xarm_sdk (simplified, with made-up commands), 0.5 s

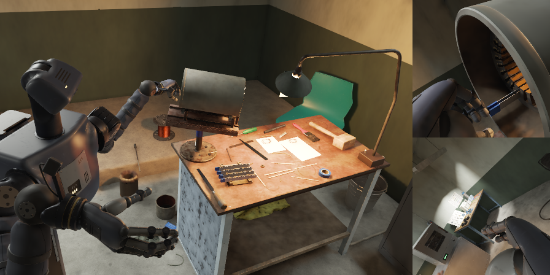R 510 -252 644, 65 76 -10, 75 -65 -10, 96, tips 15 -12 123, 21 106 124, 4 106 125, -13 107 122, -28 104 102. L 123 792 344, 25 50 -83, -1 -86 -52, 16, tips 15 -31 124, 21 -62 126, 4 -62 125, -12 -63 122, -27 -66 110. Base. Camera 722 -705 1135, -23 81 -54, 94 32 7
right.set_servo_cartesian([510.4, -251.7, 643.5, -133.5, -82.0, 2.7])
right.set_gripper_position(850)
right.move_thumb(14.9, -12.0, 123.1)
right.move_index(21.1, 105.6, 124.2)
right.move_middle(3.9, 106.3, 125.3)
right.move_ring(-12.6, 106.7, 121.6)
right.move_little(-28.2, 104.4, 102.2)
left.set_servo_cartesian([122.6, 792.2, 343.9, -148.2, -12.1, -8.0])
left.set_gripper_position(145)
left.move_thumb(15.1, -31.0, 124.4)
left.move_index(20.9, -62.2, 125.5)
left.move_middle(4.0, -62.5, 125.0)
left.move_ring(-12.3, -63.2, 121.7)
left.move_little(-27.4, -65.6, 109.5)
base.move(0.0, 0.0, 0.0)

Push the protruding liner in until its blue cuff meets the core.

right.set_servo_cartesian([510.3, -251.7, 643.6, -133.4, -82.0, 2.6])
left.set_servo_cartesian([170.2, 806.2, 339.9, -148.1, -12.1, -8.0])
left.set_gripper_position(148)
left.move_thumb(15.0, -31.1, 124.3)
left.move_index(21.0, -62.4, 125.6)
left.move_ring(-12.3, -63.2, 121.6)
left.move_little(-27.3, -65.7, 109.5)
base.move(-0.1, 0.0, 0.0)
